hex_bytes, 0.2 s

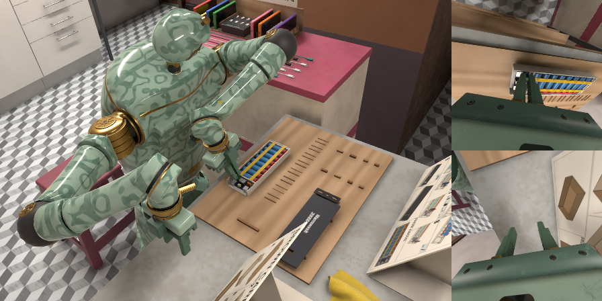R -167 713 508, 0 100 1, 77 1 -64, 44. L -39 807 809, 30 95 4, 61 -22 76, 6. Base. Camera 851, -5 66 75, 100 8 0

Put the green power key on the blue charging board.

80080080080080080099B80F7F380B800800800FFF800800800
